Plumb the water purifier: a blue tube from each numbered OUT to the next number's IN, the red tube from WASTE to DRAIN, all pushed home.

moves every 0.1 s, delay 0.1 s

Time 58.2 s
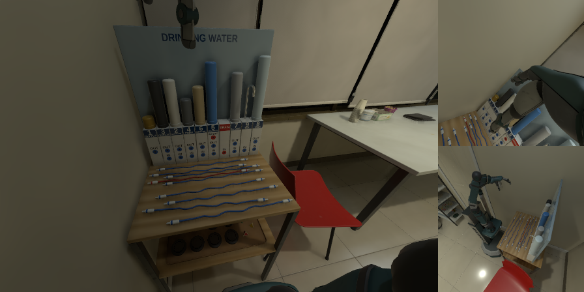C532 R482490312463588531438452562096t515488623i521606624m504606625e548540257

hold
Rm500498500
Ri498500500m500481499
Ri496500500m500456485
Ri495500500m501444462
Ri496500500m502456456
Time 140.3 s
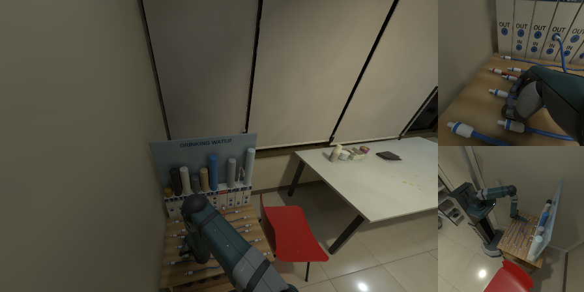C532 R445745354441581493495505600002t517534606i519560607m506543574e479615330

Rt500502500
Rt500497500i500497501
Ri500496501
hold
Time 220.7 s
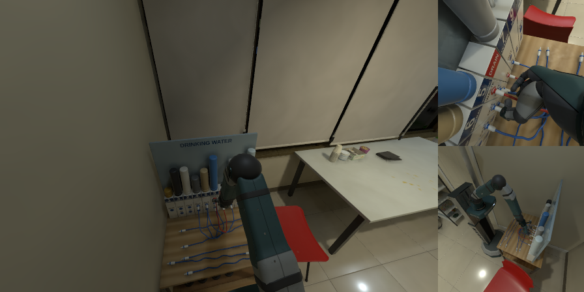C532 R495703401432561542571568517011t517528606i518566608m506544575e518575335

R517486500508472484500
R526506500511467479500
R530519500511465477500
R531523500511465475500
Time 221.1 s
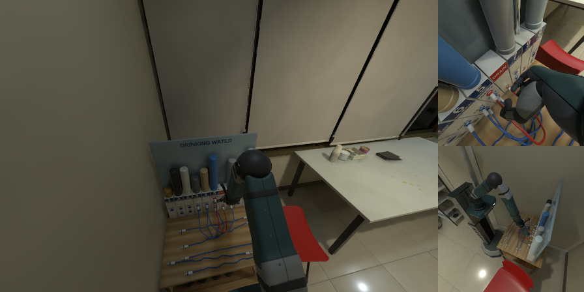C532 R504700400436574522570544556011t517528606i518566608m507544574e524570333

R531525500511466474500
R530525500510467473500
R529525501509467472500
R529525500509468471500
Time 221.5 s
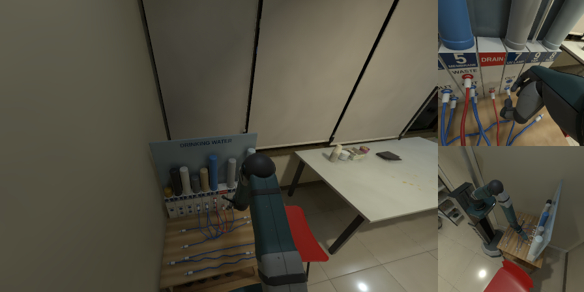C532 R517711400462592508543510590011t517528606i518566608m507544574e530577339

R529525500508468470500
R528524500507469469500
R528524500507470469500
R527524499507471469500
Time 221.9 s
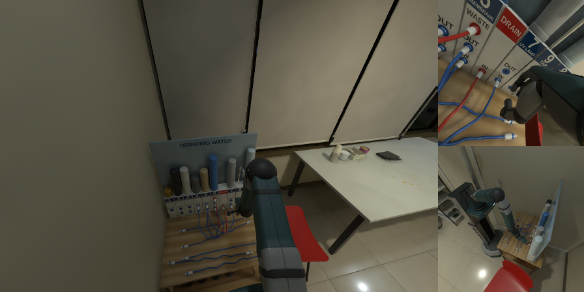C532 R529721400496600509503491600011t517528606i518566608m507544574e535586344

R525522499506474470500
R522520499505477473500
R519517499504481476500
R515513500503485481500
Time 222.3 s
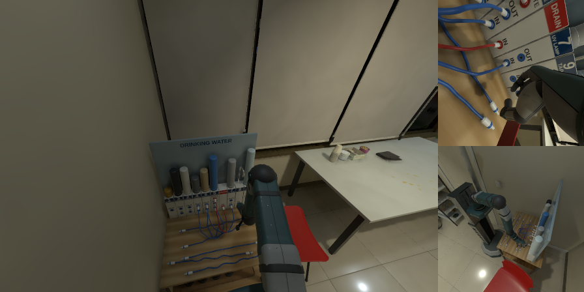C532 R542731400536590525457492590011t517528606i518566608m507544574e539597348

R511510500502489486500
R508507499501492490500
hold
R502501500500499499500
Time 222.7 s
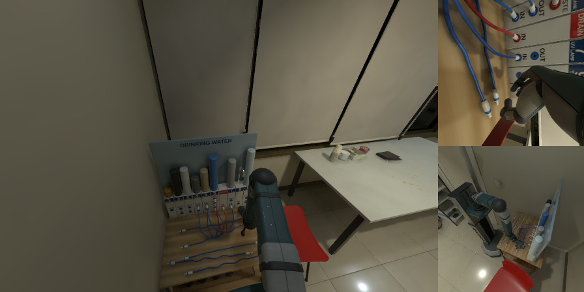C532 R547735400548581534443500582011t517528606i518566608m507544574e540602350

hold
R500500500500500500500
R500501500t500505500i500495500
R498506499
R497512499500499500500
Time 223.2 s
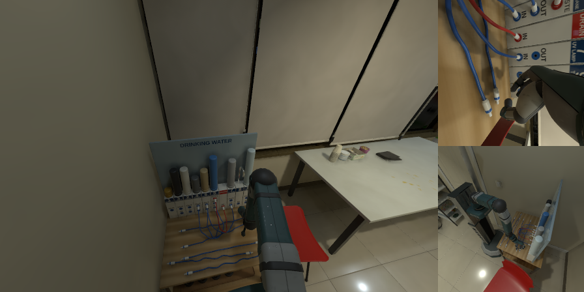C532 R547736400548581534443500582008t517530606i518564608m507544574e541603350

R497514499i500497500
R498514499
R499510500t500498500
R499507500t501503498i501494498m500500499
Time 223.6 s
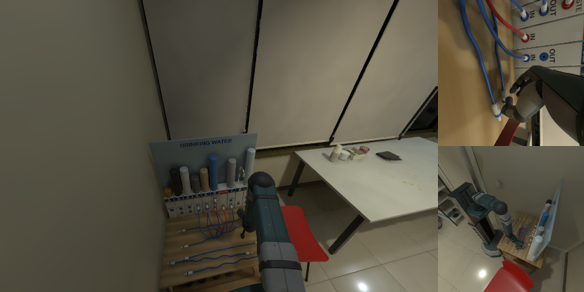C532 R546741400548581534442500581003t517534606i518560608m507544574e540608351

R498503504t500501499i500498499m499500500
R498501507500499500500t501507497i501493497m500500498
R497500510t500500501i500503501m500500501
R496500513500499500500i499503501m500500501
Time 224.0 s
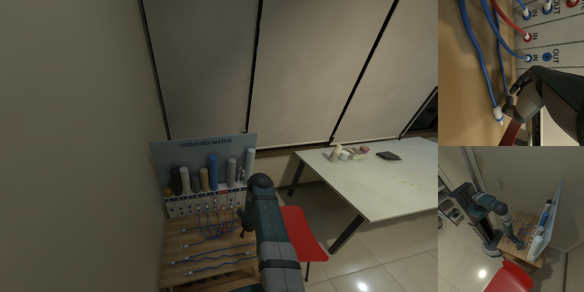C532 R546742402548581534442500581001t518535605i519557607m506543573e540610352

R496501513t500499502i499504502
R497500509t500499501i500502501
R498496505
R500492501
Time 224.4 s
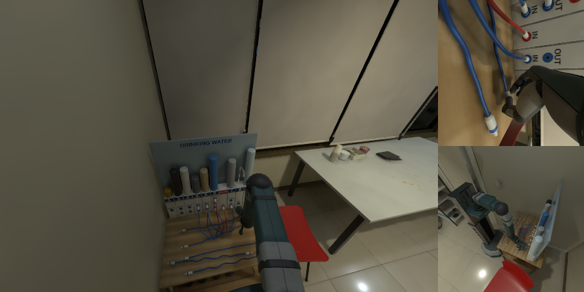C532 R544742407547581535441500581003t518534607i518560608m506543574e539611352

R501491498501501501500i500499500
R502492496503502502500
R502494496503502502500
R502497496502502502500
